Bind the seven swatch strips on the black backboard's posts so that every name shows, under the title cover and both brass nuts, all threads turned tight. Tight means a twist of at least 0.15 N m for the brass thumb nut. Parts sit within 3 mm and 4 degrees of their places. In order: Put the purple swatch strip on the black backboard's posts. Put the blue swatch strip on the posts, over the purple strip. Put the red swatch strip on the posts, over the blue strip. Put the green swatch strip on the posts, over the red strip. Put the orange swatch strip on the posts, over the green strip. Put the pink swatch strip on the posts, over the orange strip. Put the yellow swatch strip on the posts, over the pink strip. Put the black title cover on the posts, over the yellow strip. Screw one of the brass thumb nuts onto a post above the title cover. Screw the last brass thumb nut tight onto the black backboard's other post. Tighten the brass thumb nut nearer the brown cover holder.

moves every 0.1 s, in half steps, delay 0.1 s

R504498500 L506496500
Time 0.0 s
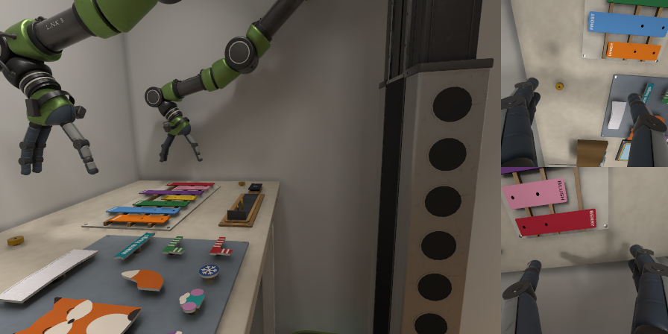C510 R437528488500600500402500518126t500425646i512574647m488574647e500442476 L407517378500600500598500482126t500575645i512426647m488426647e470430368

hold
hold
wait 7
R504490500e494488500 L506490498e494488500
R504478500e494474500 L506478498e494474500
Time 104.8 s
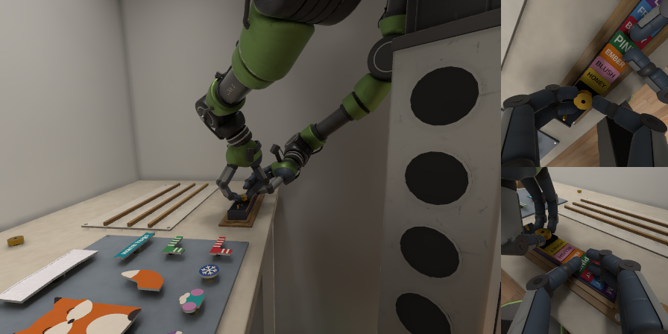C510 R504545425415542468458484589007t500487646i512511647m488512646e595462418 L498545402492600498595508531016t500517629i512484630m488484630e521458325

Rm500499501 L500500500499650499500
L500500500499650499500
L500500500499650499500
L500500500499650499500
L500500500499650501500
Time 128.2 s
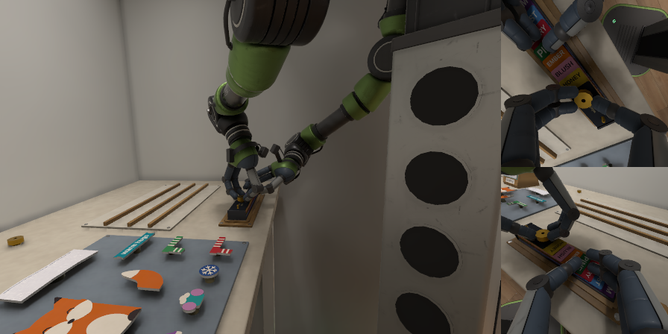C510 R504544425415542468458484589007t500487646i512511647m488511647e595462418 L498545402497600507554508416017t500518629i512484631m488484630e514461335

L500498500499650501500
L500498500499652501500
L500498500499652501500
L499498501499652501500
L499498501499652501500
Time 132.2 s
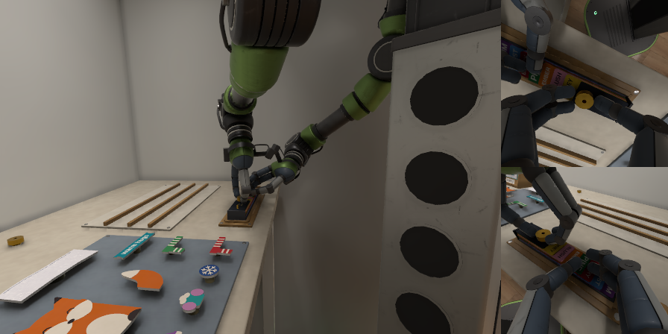C510 R504544425415542468458484589006t500487646i512511647m488511647e595462418 L498545403497600507536508407024t500521630i512480631m488480631e513461335

L501500499499360499500
L501500499499360499500
L503500500499360499500
L503498500499360499500
L503498500500360497500
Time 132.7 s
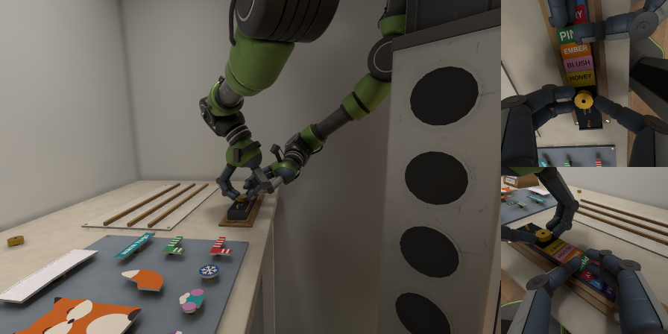C510 R504544425415542468458484589006t500487646i512511647m488511647e595462418 L498545403493600502597507477024t500521630i512480631m488480631e518460330

L501498499501360499500
L500498500501360499500
L500498500500360500500
L500500500500360500500
L500500500500366500500t500495500i500506500m500505500
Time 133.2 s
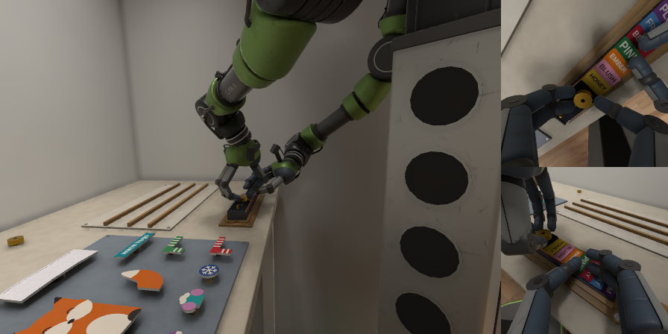C510 R504544425415542468458484589007t500487646i512511647m488511647e595462418 L498545403495600494574508567024t500521630i512480631m488480631e523457321

L500500500503376500500
L500498503503388500500t500495500m500505500
Rm500500499 L500498503503420500500t500501500i500506500m500505500
Lt500498498i500502498m500501499
Lt500495497i500504498m500503498
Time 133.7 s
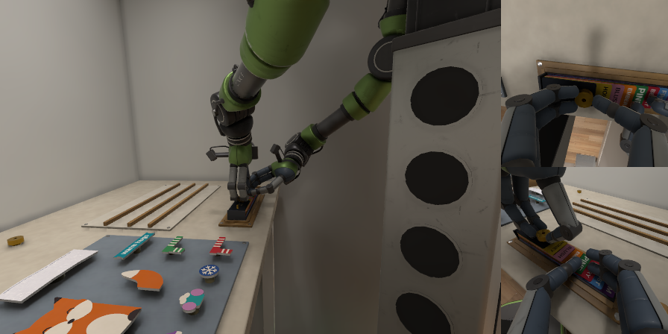C510 R504544425415542468458484589007t500487646i512511647m488511647e595462418 L498545402500600492511508599017t500519630i512484632m488484631e521455314

L500500503501496501500t500491495i500505496m500504497
L501500501501528501500m500505497
Rm500499501 L501500501500560500500
L501498501500590500500t500493497i500506497
L501498501501616499500
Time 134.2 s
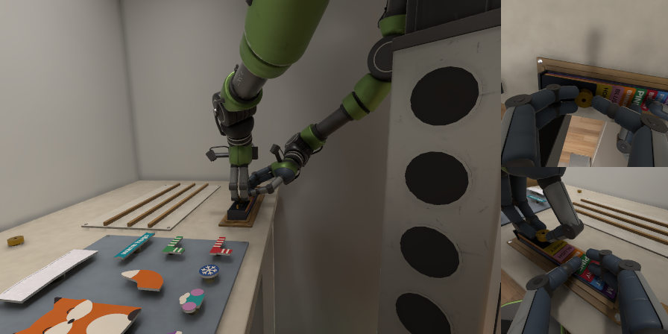C510 R504544425415542468458484589007t500487646i512511647m488512646e595462418 L498545402499600492521508597016t500517629i512484631m488485630e522455316

L503498500503634500500
L504498501503646497500
L503498500503650497500
L503498500501652496500
L503498500500652497500
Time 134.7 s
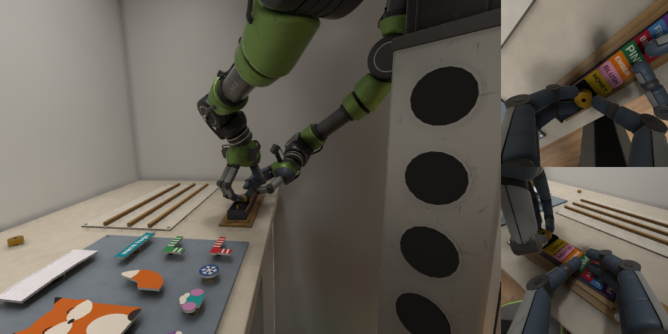C510 R504544425415542468458484589007t500487646i512511647m488511647e595462418 L498545402493600496586508551016t500517629i512484631m488484630e522458323

L503498500500652497500
L501498499499652499500
L501498499499650499500
L501498499499650499500
L501498499499650499500
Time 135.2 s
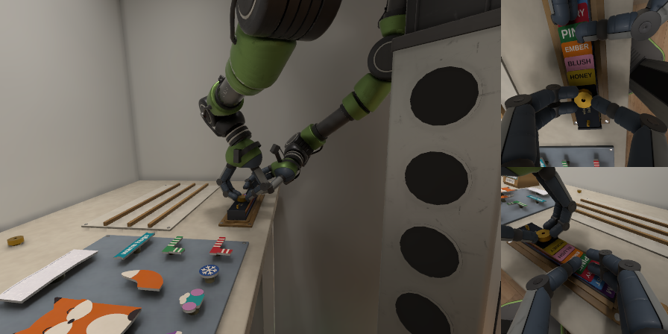C510 R504544425415542468458484589007t500487646i512511647m488511647e595462418 L498545402493600505587508452016t500517629i512484631m488484630e516460332

L500498500497652500500
L500498500497652500500
L500498500497652503500
L500498500499652501500
L500498500499652501500
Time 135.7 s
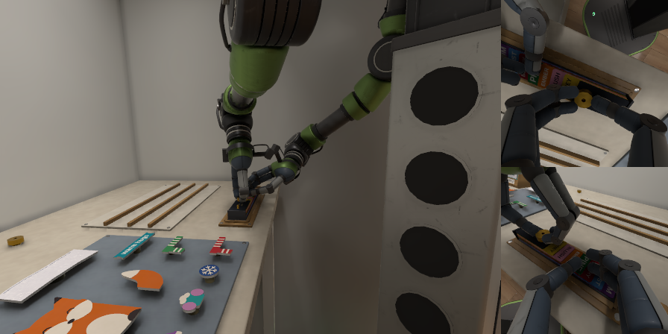C510 R504544425415542468458484589007t500487646i512511647m488511647e595462418 L498545402501600508504508400016t500517629i512484631m488484630e512461335

L499498501499652501500
L499498501500652503500
L499498501502652504500
L499498501502654504500
L499498501502654504500
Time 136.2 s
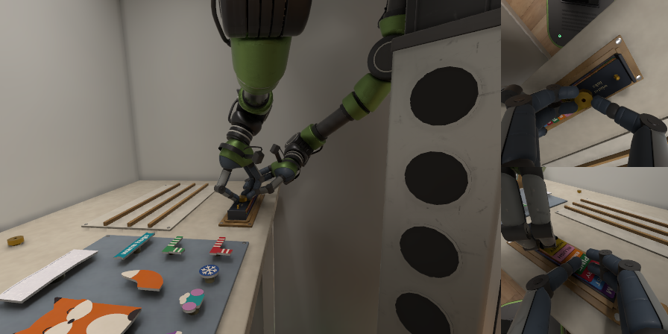C510 R504544425415542468458484589007t500487646i512511647m488511647e595462418 L498545402508600504416509446016t500517629i512484631m488484630e510460328

L499498501503652503500t500494497i500507496
L501498501503652503500
L500498503503640503500
L499498501503600503500
Rm500499501 L499498501503556503500
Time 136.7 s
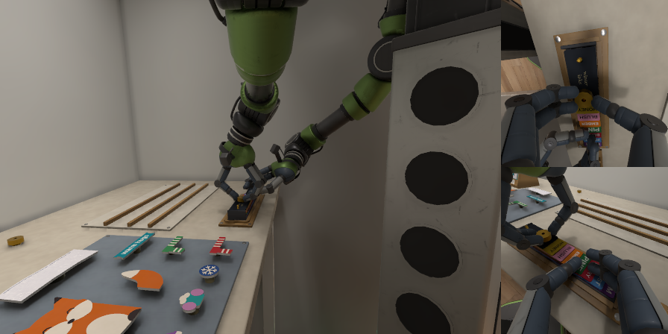C510 R504544425415542468458484589007t500487646i512511647m488511647e595462418 L498545403508600496411509545016t500517629i512484631m488485630e510456317

hold
hold
Rm500499500
hold
Lt500496498i500505497m500504498
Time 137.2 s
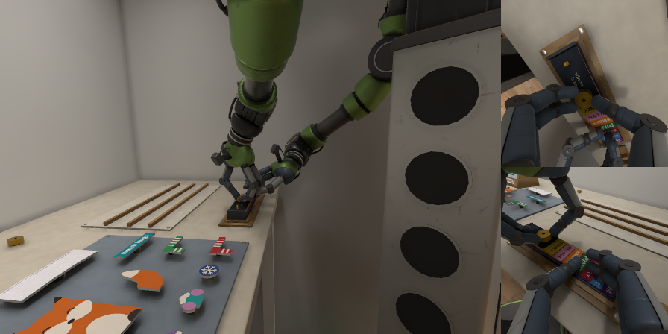C510 R504544425415542468458484589007t500487646i512511647m488511647e595462418 L498545403506600496425507565016t500517629i512484631m488484630e511455314

Lt500499499i500502499m500501499
Rm500499499 Lt500501500i500499500m500499500
Lt500502500i500498500m500498500
Lt500503500i500497500m500497500
hold
Lt500501500
Lm500499500
L501500499500490500500
L501500499499450499500
L500500497499406499500
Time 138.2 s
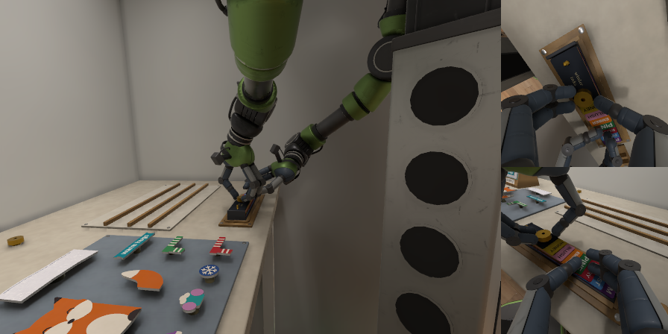C510 R504544425415542468458484589007t500487646i512511647m488512646e595462418 L498545403506600496423507563023t500521629i512480631m488481631e511455314

L499498499500372500500
Rm500498500 L499498499499358501500
L500498500499352501500
L500498500497350503500
L500498497496350502500
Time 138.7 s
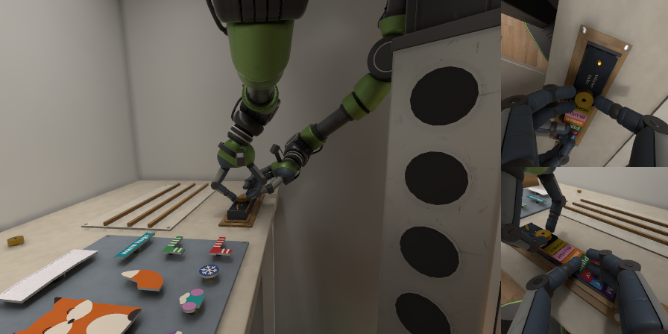C510 R504544425415542468458484589007t500487646i512511647m488511646e595462418 L498545403508600503402509481023t500521629i512480631m488481631e509458322

L500498497497350500500
L501498496497350500500
L501498499497350500500
Rm500499501 L501500499496352499500
L501498499496352499500
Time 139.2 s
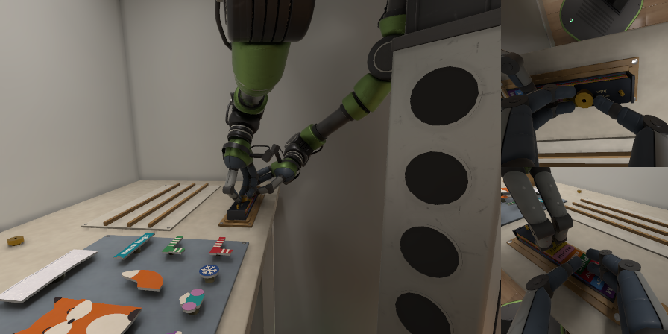C510 R504544425415542468458484589007t500487646i512511647m488511646e595462418 L498545402503600508467508406023t500521629i512480631m488481631e511461333

L501498499497352500500
Rm500499500 L501498499499350499500
L501500499499350499500
L501500499499350499500
L501500499499350499500
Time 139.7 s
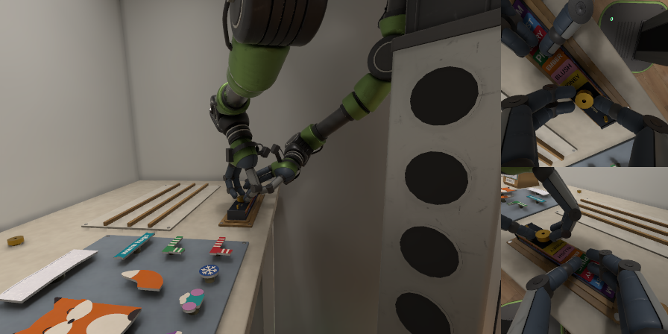C510 R504544425415542468458484589006t500487646i512511647m488511647e595462418 L498545403495600506563508423023t500521629i512480631m488481631e514461335

L503498500499350499500
L503498500500350497500
L503498500500350497500
L501498499500350497500
Rm500500499 L501498499499350499500
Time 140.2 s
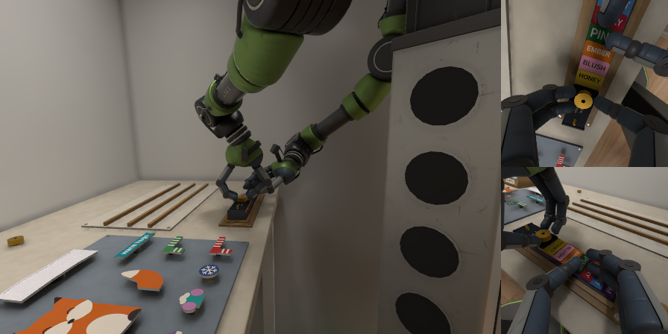C510 R504544425415542468458484589006t500487646i512511647m488511647e595462418 L498545403493600499599507515023t500521629i512480631m488481631e519459329

L500498500500350500500
L500500500500352500500t500495500i500506499m500505500
L500500500503362500500
Rm500499501 L501500501503374500500t500498500m500505500
L500498503503400500500t500501500i500501500m500502500
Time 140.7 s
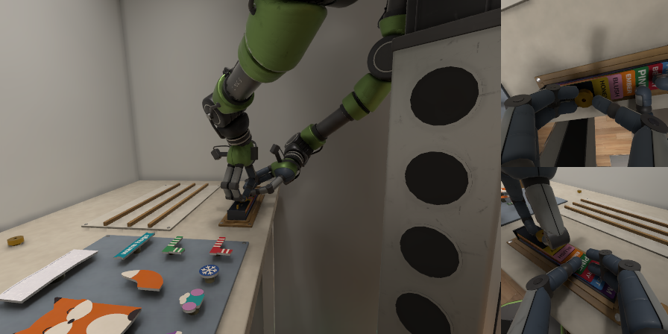C510 R504545425415542468458484589007t500487646i512511647m488512646e595462418 L498545402498600492540508591018t500519630i512484631m488484631e523456318

L500498503503436500500t500496498i500502499m500501499
Lt500493496i500504498m500503498
Lt500491495i500505497m500505497
L501500501501510501500t500493496i500506497m500506497
L503500500501542501500t500494497
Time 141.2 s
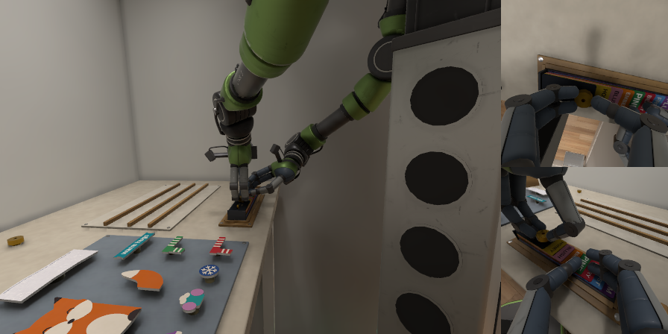C510 R504544425415542468458484589007t500487646i512511647m488511647e595462418 L498545403501600493505507600016t500517629i512484631m488483631e521454314

L503500500501572501500
L503500500500592500500
L503500500500600500500
L503500500501604499500
L503500500501598499500
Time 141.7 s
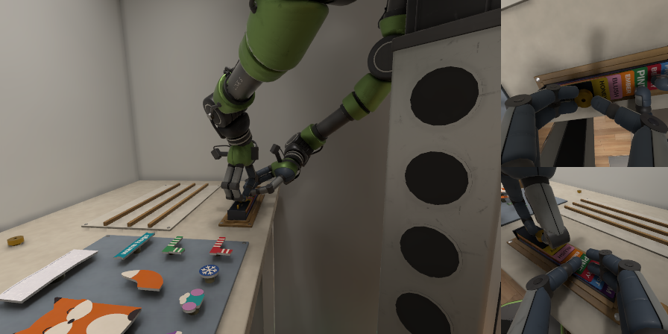C510 R504544425415542468458484589007t500487646i512511647m488511647e595462418 L498545403496600493553508584016t500517629i512484631m488484631e523456318

L503498500501584499500
L503500500501566499500
L501500501501546499500
L501500501501530499500t500495499
Lt500495498i500507496
